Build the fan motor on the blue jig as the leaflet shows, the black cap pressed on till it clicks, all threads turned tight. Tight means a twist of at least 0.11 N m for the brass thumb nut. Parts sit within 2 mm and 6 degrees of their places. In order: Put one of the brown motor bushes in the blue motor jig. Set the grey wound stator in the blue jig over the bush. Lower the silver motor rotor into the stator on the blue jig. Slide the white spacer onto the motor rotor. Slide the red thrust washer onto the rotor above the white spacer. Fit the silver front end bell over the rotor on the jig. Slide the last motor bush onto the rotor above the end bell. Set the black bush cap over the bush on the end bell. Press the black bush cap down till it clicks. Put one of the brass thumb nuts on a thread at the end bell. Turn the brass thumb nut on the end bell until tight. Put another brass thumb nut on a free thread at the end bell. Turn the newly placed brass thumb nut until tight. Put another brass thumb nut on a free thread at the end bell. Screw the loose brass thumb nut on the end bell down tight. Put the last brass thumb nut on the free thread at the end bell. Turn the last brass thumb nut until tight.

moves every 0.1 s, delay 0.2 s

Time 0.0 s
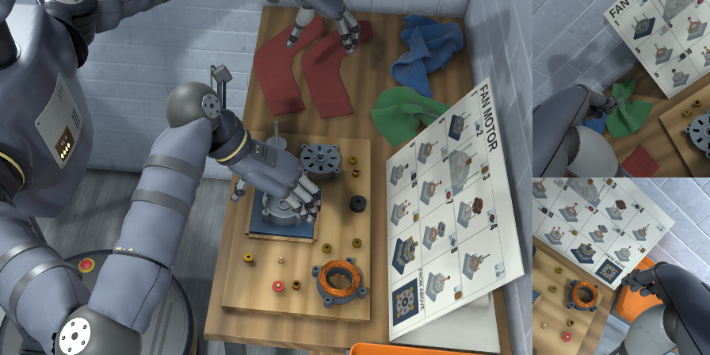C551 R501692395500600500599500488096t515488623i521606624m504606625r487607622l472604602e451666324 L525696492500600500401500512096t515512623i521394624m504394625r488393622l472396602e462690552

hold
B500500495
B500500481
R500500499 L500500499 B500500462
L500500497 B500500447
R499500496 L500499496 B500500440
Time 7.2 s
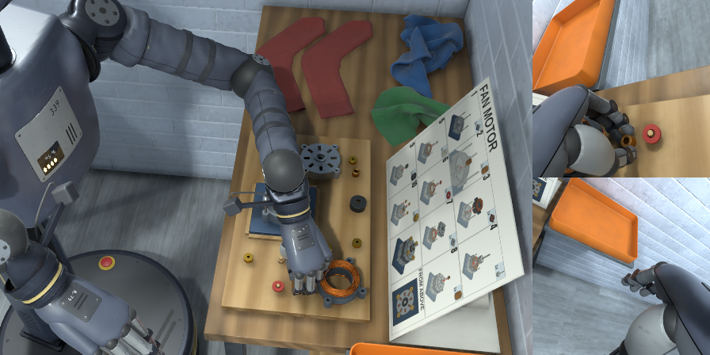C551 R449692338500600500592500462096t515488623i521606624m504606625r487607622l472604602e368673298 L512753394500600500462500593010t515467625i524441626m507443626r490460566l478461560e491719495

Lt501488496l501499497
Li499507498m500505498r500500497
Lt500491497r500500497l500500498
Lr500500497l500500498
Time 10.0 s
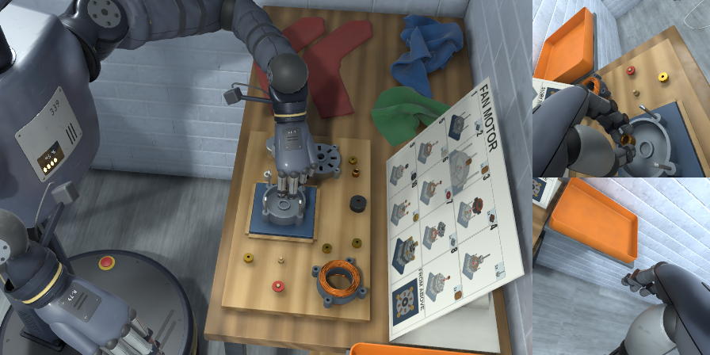C551 R449692338500600500592500462096t515488623i521606624m504606625r487607622l472604602e368673298 L507739436500600499488501599008t515464624i524441625m506443625r490457556l478458551e480705534

L500514502
L500510501
L500506500
L500504500
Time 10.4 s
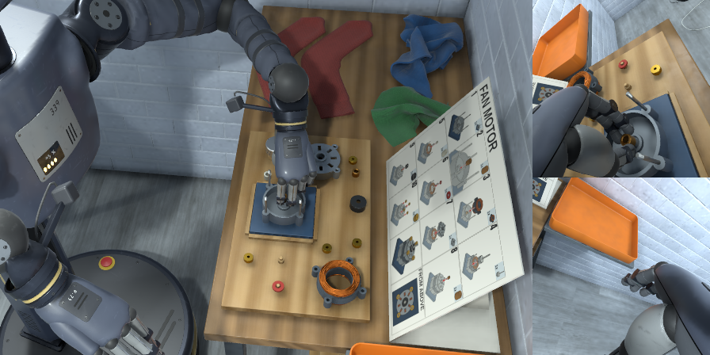C551 R449692338500600500592500462096t515488623i521606624m504606625r487607622l472604602e368673298 L507744437498600498489502599008t515464624i524441625m506443625r490457556l478458551e478707535

L500503499
L501502499
L501502499
L501502499
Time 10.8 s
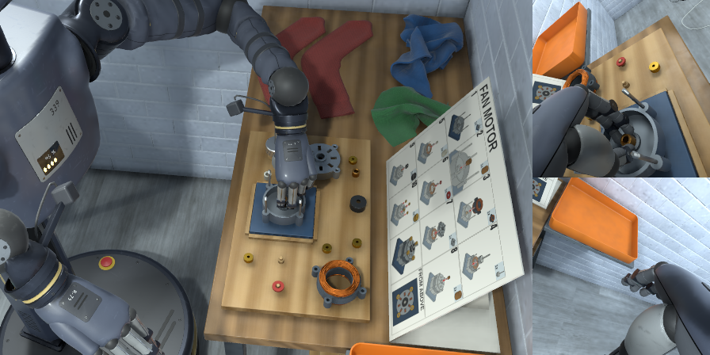C551 R449692338500600500592500462096t515488623i521606624m504606625r487607622l472604602e368673298 L507746437499600498489502599008t515464624i524441625m506443625r490457556l478458551e478708535

L500501500
L499501501
hold
Li498507497m500504499
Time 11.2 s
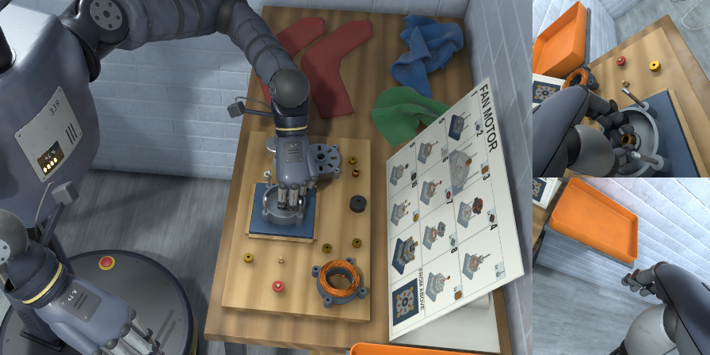C551 R449692338500600500592500462096t515488623i521606624m504606625r487607622l472604602e368673298 L507747437499600498489502599008t515464624i524440625m506443625r490457556l478458551e478708535

hold
hold
Lt500495499i500504499m500502499
Lt500499500i501500501m500500499
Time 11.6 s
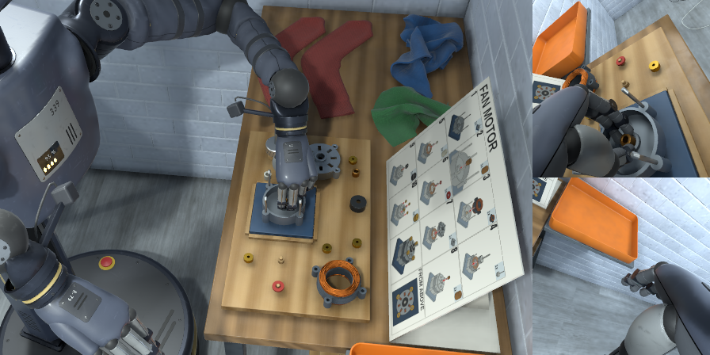C551 R449692338500600500592500462096t515488623i521606624m504606625r487607622l472604602e368673298 L507747437499600498489502599008t515464624i523440625m506443625r490457556l478458551e478708535

Lt500501500i500498501m500498500
Lt500503500i500497500m500497500
Lt500504499i500497499m500496500
hold
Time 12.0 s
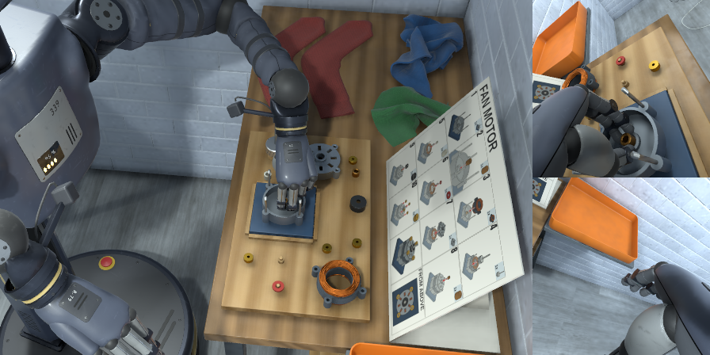C551 R449692338500600500592500462096t515488623i521606624m504606625r487607622l472604602e368673298 L507747437499600498489502599011t515466624i524438626m506441625r490457556l478458551e478708535

hold
hold
L500498499t500500501m500498501
L500495500
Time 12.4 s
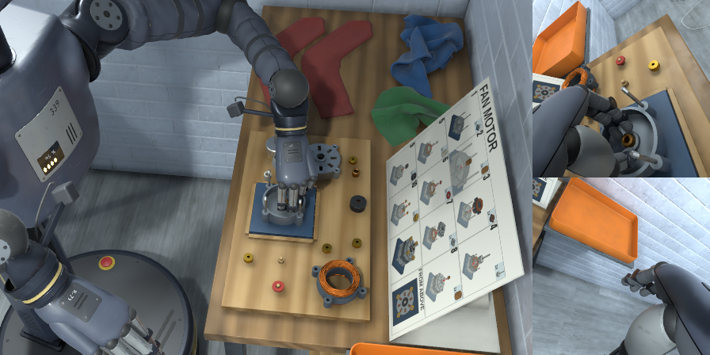C551 R449692338500600500592500462096t515488623i521606624m504606625r487607622l472604602e368673298 L507747437499600498489501599017t515469623i524436625m506439625r490457556l478458551e478708535

L500491500m500498500r500501502l500501501
L500489500i499500500m500499500r500504504l501503503
L500485500t500501500r500501505l500501504
L500480500r500501503l500501503e504490502
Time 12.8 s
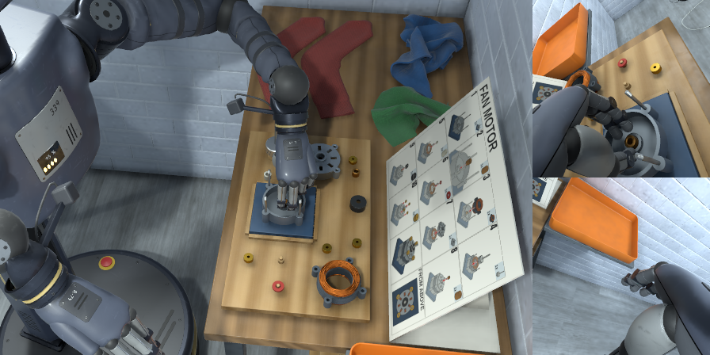C551 R449692338500600500592500462096t515488623i521606624m504606625r487607622l472604602e368673298 L507744437499600498489501599018t515469624i524436625m506436625r490458557l478460552e478707535

L500477500r500500506l500499504
L501476500l501501504
L501478497t500509500i500492500m500491500r500501505l501501504
L503481494500499500500t500517500i500483500m500483500r500500502
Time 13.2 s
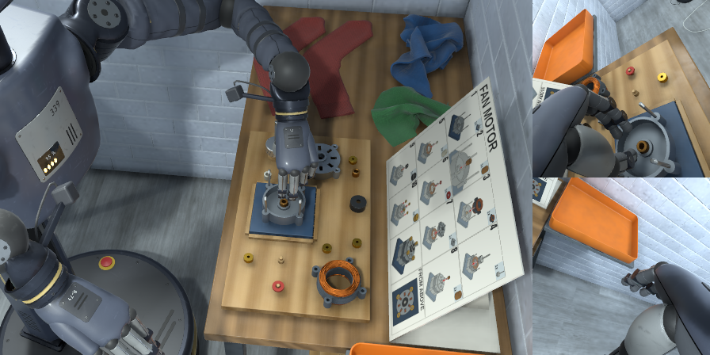C551 R449692338500600500592500462096t515488623i521606624m504606625r487607622l472604602e368673298 L507734437499600498489502599019t515470624i523436625m506436625r490460564l478460557e481703534

L506485490500498500500t500524500i500476500m500479500
L508489486t500527500i500474500m500476500
L510493482500498500500t500523500i500479500m500478500
L512497478500498499500
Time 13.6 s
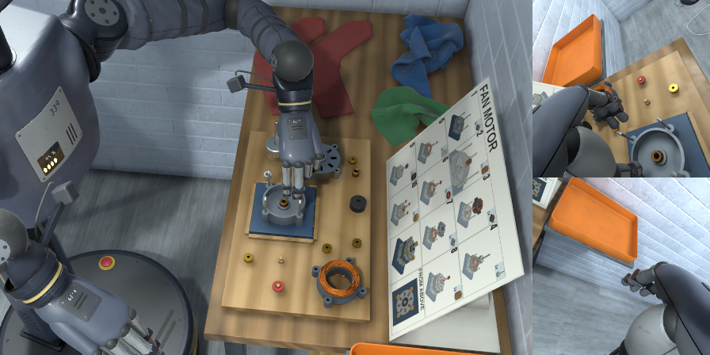C551 R449692338500600500592500462096t515488623i521606624m504606625r487607622l472604602e368673298 L510727433499600498487502599065t515493625i524412625m506414626r490460566l479461559e485703529

L514500475500497499500
L516502473500497500500
L516503471500497500500
L516503471500497499500
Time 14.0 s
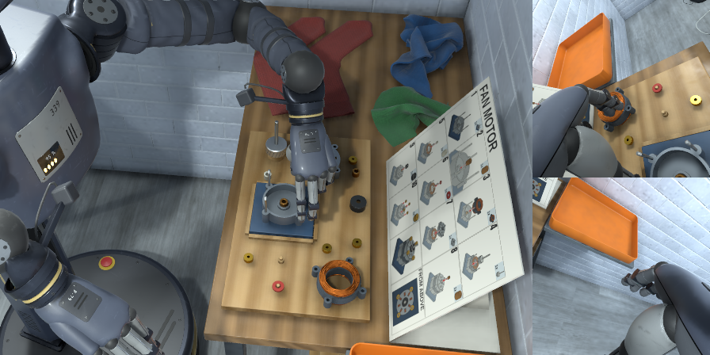C551 R449692338500600500592500462096t515488623i521606624m504606625r487607622l472604602e368673298 L516727422499600498483501599093t515508624i524399625m507399625r490460566l479461559e490705518

L516504471501497499500
L517504471501497499500
L516504471500497499500
L515505473500497499500
